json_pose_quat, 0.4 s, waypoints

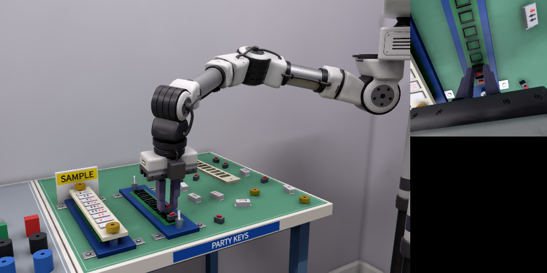R 628 499 862, 12 -8 -99, -58 -81 0, 19. Base. Camera 239 1177 1186, 39 -89 -22, -92 -40 -1
{"arm": {"position": [0.628, 0.499, 0.862], "rotation": [0.022, 0.950, -0.305, 0.069], "gripper": 0.019}, "base": [0.000, 0.000, 0.000]}

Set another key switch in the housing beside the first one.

{"arm": {"position": [0.629, 0.499, 0.852], "rotation": [0.021, 0.950, -0.304, 0.069], "gripper": 0.012}}
